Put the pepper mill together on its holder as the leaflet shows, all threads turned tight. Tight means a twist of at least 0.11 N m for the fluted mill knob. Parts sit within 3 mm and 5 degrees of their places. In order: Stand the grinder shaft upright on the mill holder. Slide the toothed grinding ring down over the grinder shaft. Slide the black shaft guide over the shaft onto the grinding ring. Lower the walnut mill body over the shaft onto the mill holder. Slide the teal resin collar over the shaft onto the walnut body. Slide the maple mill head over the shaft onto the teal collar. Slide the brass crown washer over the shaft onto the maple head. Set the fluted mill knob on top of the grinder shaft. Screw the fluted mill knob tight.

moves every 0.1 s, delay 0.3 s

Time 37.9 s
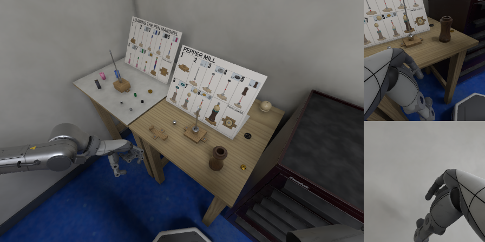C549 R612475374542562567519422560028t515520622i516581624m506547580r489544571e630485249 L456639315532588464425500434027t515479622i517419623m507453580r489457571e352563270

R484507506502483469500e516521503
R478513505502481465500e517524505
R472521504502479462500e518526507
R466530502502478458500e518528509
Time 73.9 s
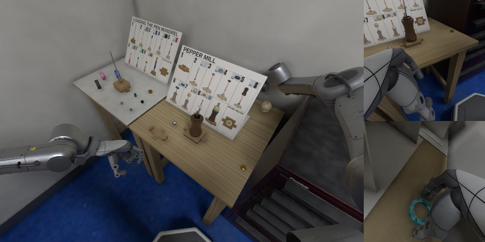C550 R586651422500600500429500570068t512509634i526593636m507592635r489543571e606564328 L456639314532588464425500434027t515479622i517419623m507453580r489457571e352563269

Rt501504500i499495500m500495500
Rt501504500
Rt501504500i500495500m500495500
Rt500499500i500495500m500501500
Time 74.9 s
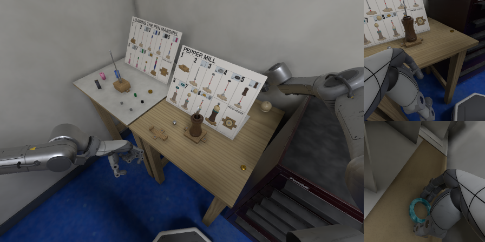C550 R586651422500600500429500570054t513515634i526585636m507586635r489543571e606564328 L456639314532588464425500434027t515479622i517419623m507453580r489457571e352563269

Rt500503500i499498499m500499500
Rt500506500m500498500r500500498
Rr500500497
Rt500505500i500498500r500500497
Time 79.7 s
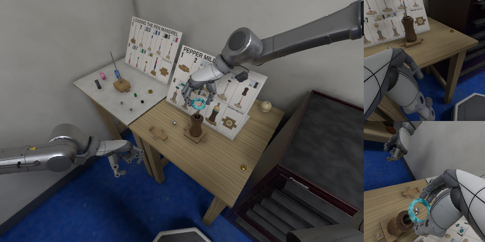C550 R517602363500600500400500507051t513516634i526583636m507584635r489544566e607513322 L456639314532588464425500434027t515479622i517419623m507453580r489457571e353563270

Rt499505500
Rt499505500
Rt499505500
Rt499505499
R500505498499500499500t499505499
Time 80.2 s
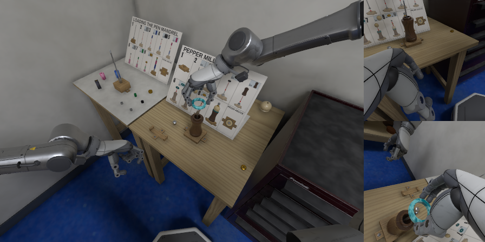C550 R517602363500600500400500507051t513516634i526583636m507584635r489544566e607513322 L456639314532588464425500434027t515479622i517419623m507453580r489457571e353563270

R500516499498500498500t499505499
R500526499498500498500t499505500
R500532500t499505500
R501530499t499505500
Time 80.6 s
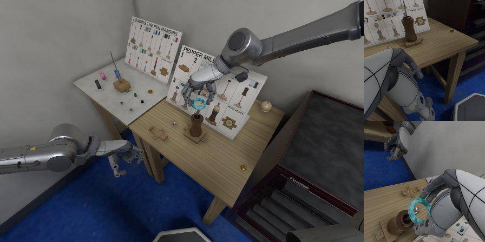C550 R517604363501600499400501507051t513516634i526583636m507584635r489544566e606515324 L456639314532588464425500434027t515479622i517419623m507453580r489457571e352563270

R501522498t499505499
R501514498t499505499
R500511499t499505499
R500508499t499505500
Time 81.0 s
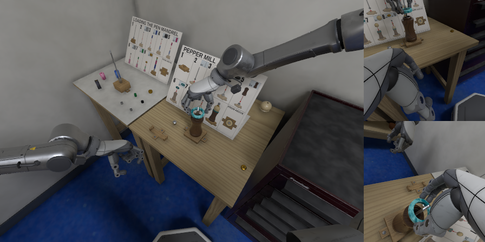C550 R517617363502600497400502507051t513516634i526583636m507584635r489544566e604522327 L456639314532588464425500434027t515479622i517419623m507453580r489457571e353563269

Rt499505500
Rt499505500
Rt499505499
Rt499505499
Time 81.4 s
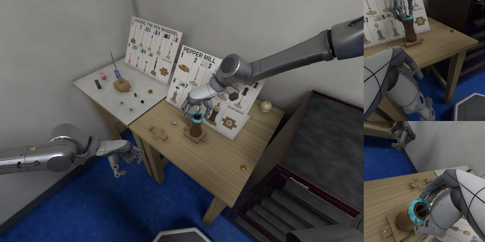C550 R517622363502600498400502507051t513516634i526583636m507584635r489544566e604525328 L456639314532588464425500434027t515479622i517419623m507453580r489457571e353563269

Rt500503500i500498500
Rt500500501i500499500m500499500
Rt500499500i500501500m500501500
hold
Rt500499500i500502500m500502500
Ri500502500m500502500
Rt499495500i500505500m500505500
Rt499493500i500509500m500508500r500499503
Rt499495499m500506500r500499504
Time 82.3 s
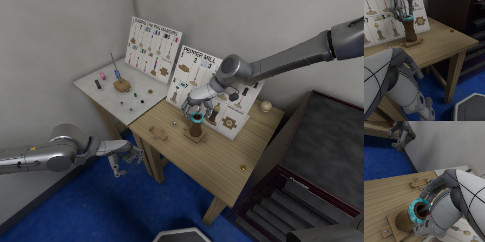C550 R517622363502600498400502507055t513514634i526585636m507586635r489544566e604525328 L456639314532588464425500434027t515479622i517419623m507453580r489457571e353563270

Rr500499504
hold
Rr500500502
hold
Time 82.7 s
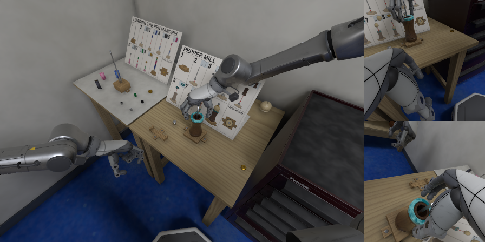C550 R517622363502600498400502507068t512509634i526593636m507593635r489543570e604525328 L456639314532588464425500434027t515479622i517419623m507453580r489457571e353563269

hold
R501485500500499500500m500501500
R502470501500497500500
R506460503500493500500
R511456506500489500500
R515464509500485500500e503492495
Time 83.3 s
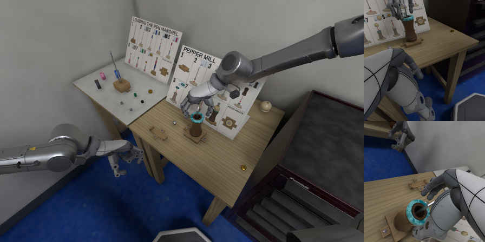C550 R517615363502600498400502505069t512509634i526594636m507594635r489543571e605521327 L456639314532588464425500434027t515479622i517419623m507453580r489457571e353563269

R518477510499482500500e499499500
R518486511499482500500
R518492511500482500500
R518497509500481500500
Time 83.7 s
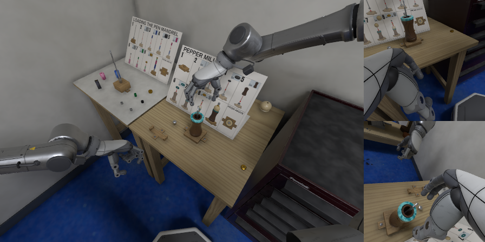C550 R523600367502600499401502484069t512509634i526594636m507594635r489543571e607517324 L456639314532588464425500434027t515479622i517419623m507453580r489457571e352563270

R519500508500481499500
R519500509500482499500
R519500508500482499500
R519499507501482498500
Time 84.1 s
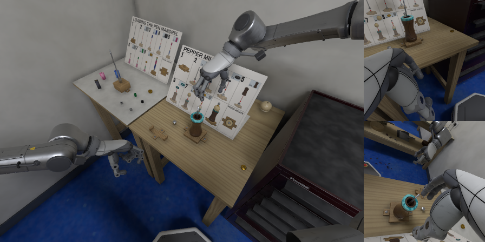C550 R531598371502600500410502457069t512509634i526594636m507594635r489543571e605520326 L456639314532588464425500434027t515479622i517419623m507453580r489457571e352563269

R520497505501482497500
R520494504502482496500
R521492503503482496500
R521491502503482496500
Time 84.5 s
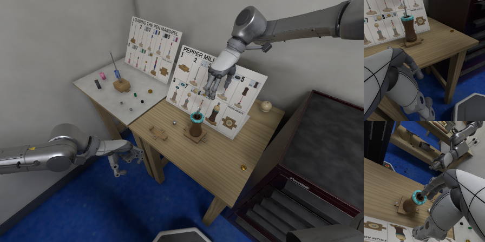C550 R540598375503600501425503434069t512509634i526594636m507594635r489543571e602522328 L456639314532588464425500434027t515479622i517419623m507453580r489457571e352563269

R522489500504482496500
R523487499505482496500
R523485498506483495500
R524483496507484495500
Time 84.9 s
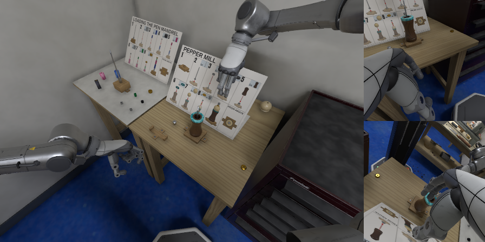C550 R549594376507599508446511417069t512509634i526594636m507594635r489543571e602519328 L456639314532588464425500434027t515479622i517419623m507453580r489457571e353563269

R524481495507484496500e506481489
R524480494507484496500e508481487
R524480494508484496500
R525484496507483497500
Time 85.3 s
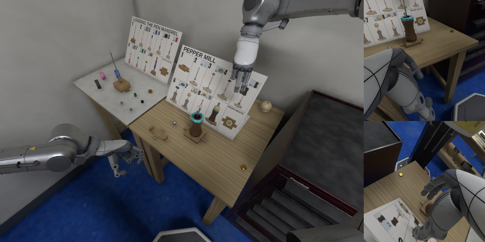C550 R559587376509597521469522408069t512509634i526594636m507594635r489543571e605512323 L456639314532588464425500434027t515479622i517419623m507453580r489457571e352563269

R526488498506483498500
R525492500504482499500
R525497503503482500500
R524502505502482500500
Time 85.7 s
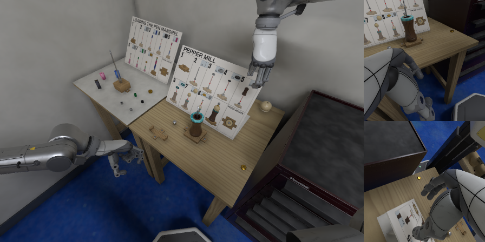C550 R570579375506594533494534406069t512509634i526594636m507594635r489543571e612506316 L456639314532588464425500434027t515479622i517419623m507453580r489457571e352563270

R524505507500482499500
R523508509498483499500
R522511510498483499500
R521515511497482499500
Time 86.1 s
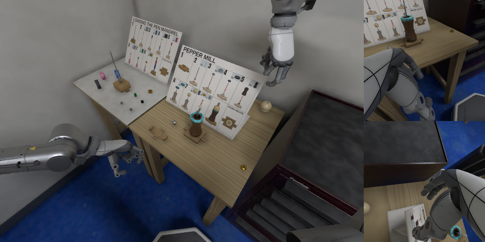C550 R580580378495593536520536409069t512509634i526594636m507594635r489543571e616507312 L456639314532588464425500434027t515479622i517419623m507453580r489457571e352563270

R520518512496482498500
R519520514496483497500
R518521515496483496500e485510517
R517523515495484496500
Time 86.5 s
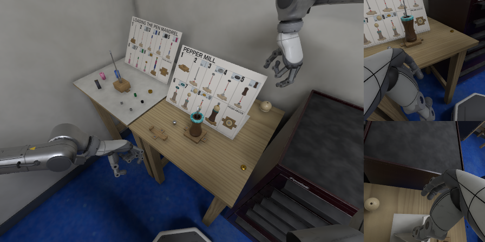C550 R589587383487595528545531416069t512509634i526594636m507594635r489543571e616511315 L456639314532588464425500434027t515479622i517419623m507453580r489457571e352563270

R516524516495484496500
R516526516495483495500
R516528516496483494500
R516530516496483494500
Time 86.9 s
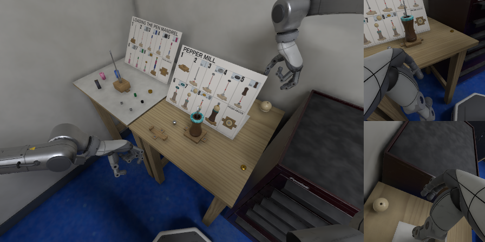C550 R597597389486598516566522428069t512509634i526594636m507594635r489543571e610517322 L456639314532588464425500434027t515479622i517419623m507453580r489457571e352563269

R516532516496484494500
R515536516497484493500
R515540516498484493500
R513543513498486494500
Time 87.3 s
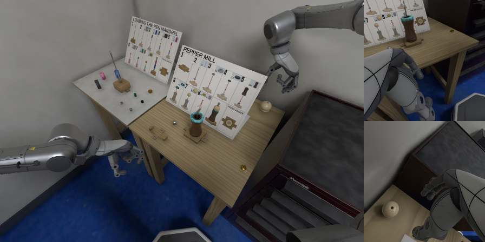C550 R605610396491599505584511446069t512509634i526594636m507594635r489543571e604526328 L456639314532588464425500434027t515479622i517419623m507453580r489457571e352563269

R510543510499489495500
R506536506500493497500
R502527502501496498500
R500515500
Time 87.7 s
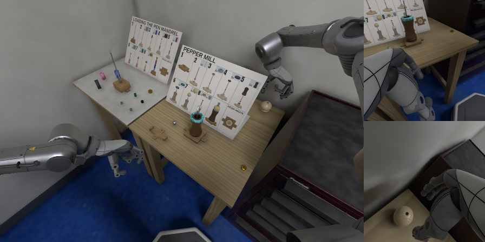C550 R611629402498600499593501464069t512509634i526594636m507594635r489543571e597540334 L456639314532588464425500434027t515479622i517419623m507453580r489457571e352563269

hold
hold
hold
hold
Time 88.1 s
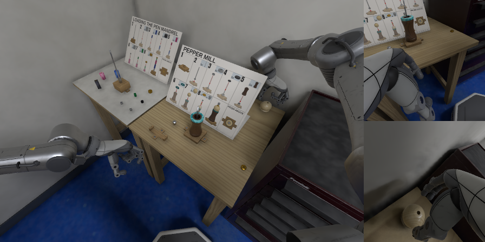C550 R612636403500600500595500468069t512509634i526594636m507594635r489543571e595545335 L456639314532588464425500434027t515479622i517419623m507453580r489457571e352563269

hold
R499499498
hold
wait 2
R500507499
